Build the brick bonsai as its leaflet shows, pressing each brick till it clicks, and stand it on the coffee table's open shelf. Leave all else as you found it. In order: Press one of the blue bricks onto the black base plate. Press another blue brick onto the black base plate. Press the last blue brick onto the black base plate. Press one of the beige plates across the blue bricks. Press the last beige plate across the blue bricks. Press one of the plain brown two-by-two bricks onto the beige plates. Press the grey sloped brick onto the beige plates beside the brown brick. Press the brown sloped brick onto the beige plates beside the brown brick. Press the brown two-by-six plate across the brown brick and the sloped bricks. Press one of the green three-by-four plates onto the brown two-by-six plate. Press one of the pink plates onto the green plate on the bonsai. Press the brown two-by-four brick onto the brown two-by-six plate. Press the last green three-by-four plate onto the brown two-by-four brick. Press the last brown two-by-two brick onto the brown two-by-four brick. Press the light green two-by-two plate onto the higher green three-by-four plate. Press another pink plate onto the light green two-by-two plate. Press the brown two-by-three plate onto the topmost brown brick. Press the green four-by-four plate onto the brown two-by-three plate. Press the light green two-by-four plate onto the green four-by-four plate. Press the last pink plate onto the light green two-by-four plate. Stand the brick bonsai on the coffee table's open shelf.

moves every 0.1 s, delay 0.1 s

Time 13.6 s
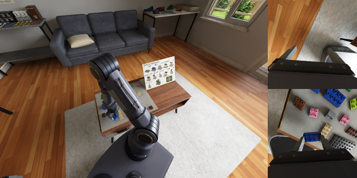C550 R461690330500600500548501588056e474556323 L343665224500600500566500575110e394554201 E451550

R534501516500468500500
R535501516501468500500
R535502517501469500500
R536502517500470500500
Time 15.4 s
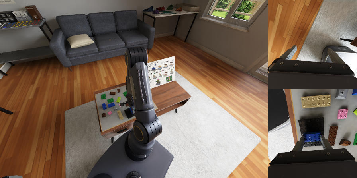C550 R496694347500600500453500588056e503559344 L343665224500600500566500575110e394554201 E451550

R500502499
hold
hold
hold
R500504499500501501500
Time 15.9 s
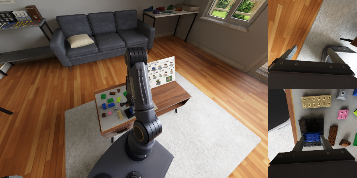C550 R496694347500600500453501588056e503559344 L343665224500600500566500575110e394554201 E451550

R500506499
R500506499
hold
R500504500
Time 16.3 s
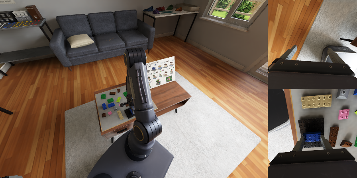C550 R496696346500600499453500588056e502561345 L343665224500600500566500575110e394554201 E451550

R500505500
R500507499
R500510499
R500514499
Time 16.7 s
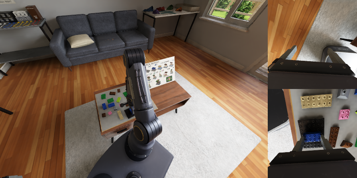C550 R496697347500600500453500588056e500562345 L343665224500600500566500575110e394554201 E451550

R500516499
R501515499500500500500
hold
hold
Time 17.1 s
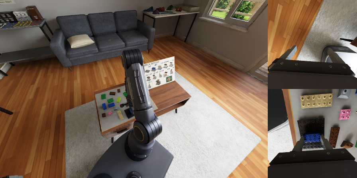C550 R496698347500600500453500588056e498563346 L343666225500600500566500575110e394554201 E451550

hold
R501508499
R501502499
R501501499
R501501499500500500510
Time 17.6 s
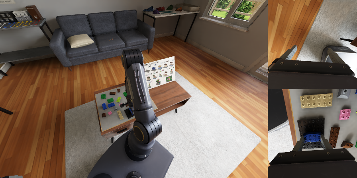C550 R496697347500600500453500588056e499562345 L343665224500600500566500575110e394554201 E451550

hold
R500501499
hold
hold
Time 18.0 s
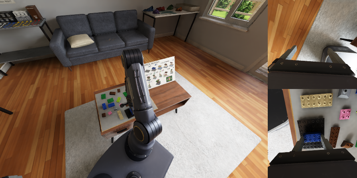C550 R496697346500600500453500588065e498562345 L343665224500600500566500575110e394554201 E451550

hold
R499500500
R495491500
R487482502500501500504
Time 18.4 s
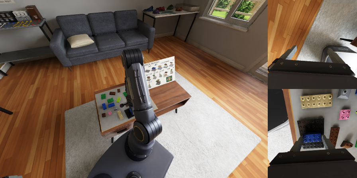C550 R496697346500600500453500588066e499562345 L343665224500600500566500575110e394554200 E451550

R469484505
R451493509
R441498511500501500500
R441500511500502501500
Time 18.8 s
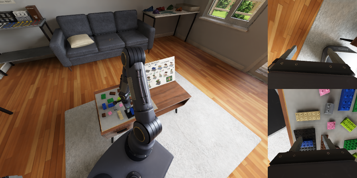C550 R480691350500600500454500589070e500558341 L343665224500600500566500575110e394554201 E451550

R441500511500502501500
R442501510500502500500
R440502511500502500500
R441503511
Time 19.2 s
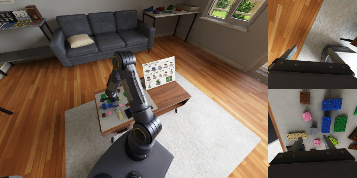C550 R454690354501600500457500590070e489563342 L343665224500600500566500575110e394554201 E451550

R445505511500501501500
R450507509500502501500
R462511507
R475513505
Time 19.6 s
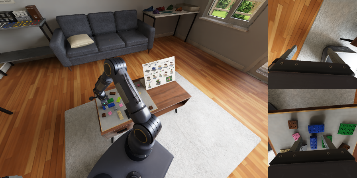C550 R432692359500600499459501591070e477572343 L343665224500600500566500575110e395554201 E451550

R488509503
R496503501
hold
hold
hold
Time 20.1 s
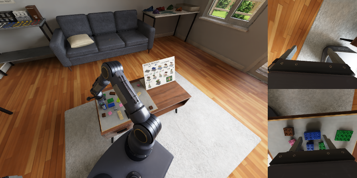C550 R427695360500600500459500591070e473577343 L343665224500600500566500575110e395554200 E451550

hold
hold
R501500501
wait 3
R500506499
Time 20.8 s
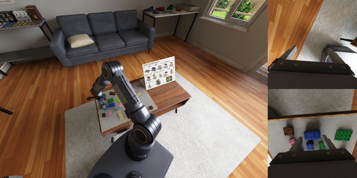C550 R427695360500600500459500591070e473577343 L343665224500600500566500575110e395554200 E451550

R499510499
R499510500500499500500
R500506500
hold
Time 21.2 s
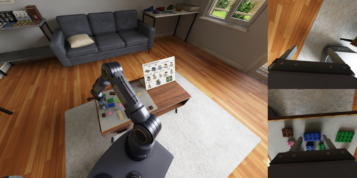C550 R426698360500600500459500591070e472579344 L343665224500600500566500575110e395554201 E451550

R501501500
R501501500501500500460
R501501500501500500460
R500501500500500500460
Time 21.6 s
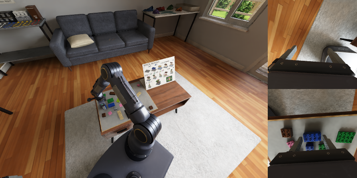C550 R427699360500600500458500591070e471579344 L343665224500600500566500575110e395554200 E451550

hold
hold
R501500500500500500460
R501500500500500500490
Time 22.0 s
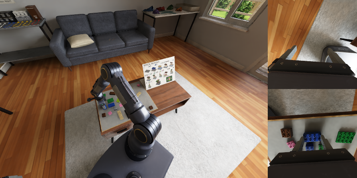C550 R427698360500600500458500591056e471579344 L343665224500600500566500575110e395554200 E451550

R500501500500500500490
R500501500500500500490
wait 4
R501486499
R504473499
R518473494
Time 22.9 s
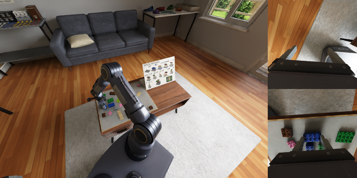C550 R427694360500600500458500591056e474575342 L343665224500600500566500575110e395554200 E451550

R536483489
R550491487500499500500
R555497486500498500500
R557501484500498500500
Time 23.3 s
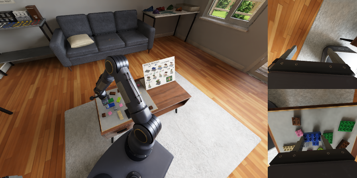C550 R440688356500600500458500591056e482566341 L343665224500600500566500575110e395554201 E451550

R559502483500498500500
R558501483499498500500
R558502484499498499500
R555503485500498499500
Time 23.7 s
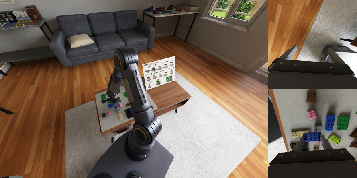C550 R464687349499600500455500589056e493558339 L343665224500600500566500575110e394554201 E451550

R550504486
R540505488500499500500
R528507492
R515510496
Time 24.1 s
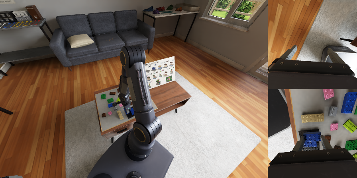C550 R485689343500600500453500588056e499555338 L343665224500600500566500575110e394554201 E451550

R505512498
R501512499
R500510500
R500508500
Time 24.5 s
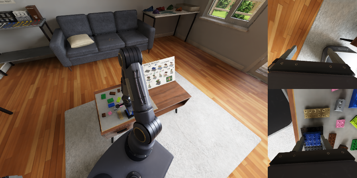C550 R489693342500600500453500588056e496558340 L343665224500600500566500575110e394554201 E451550

R500506500
hold
hold
hold
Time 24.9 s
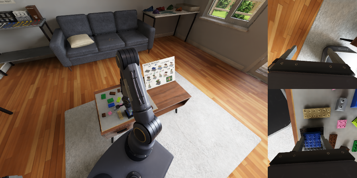C550 R489695343500600500453500588056e493560341 L343665224500600500566500575110e394554201 E451550

hold
hold
R500502498
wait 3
R502501500
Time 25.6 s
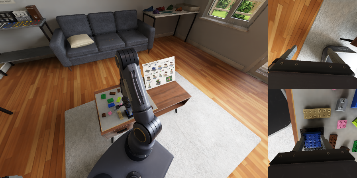C550 R489695342500600500453500588056e493560341 L343665224500600500566500575110e394554201 E451550

R503501501
R503502500
hold
R501503499
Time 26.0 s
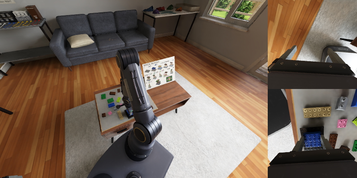C550 R489695342500600500453500588056e493560341 L343665224500600500566500575110e394554201 E451550

R500504499
R500504500
R501504500
R501506499
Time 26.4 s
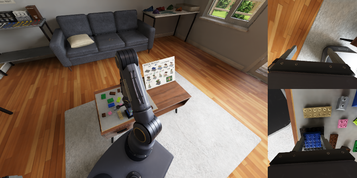C550 R489696343500600500453500588056e492561342 L343665224500600500566500575110e394554201 E451550

R500508499
R500510499
R500512499
R501511499
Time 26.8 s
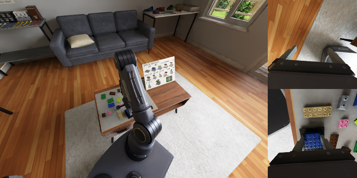C550 R489697343500600500453500588056e490562342 L343665224500600500566500575110e394554201 E451550

hold
hold
R501506499
R501502499
R501501499
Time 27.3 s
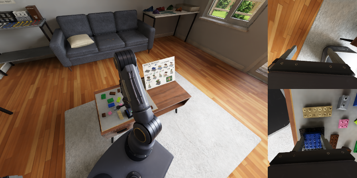C550 R489697343500600500453500588056e490562342 L343665224500600500566500575110e394554201 E451550

R500501499500500500510
R500501499
hold
hold
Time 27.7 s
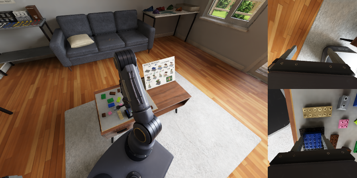C550 R489697343500600500453500588066e490562342 L343665224500600500566500575110e394554201 E451550

R500500499500501500500
R497491501500503500500
R492482503500506500504
R481484509500516500500
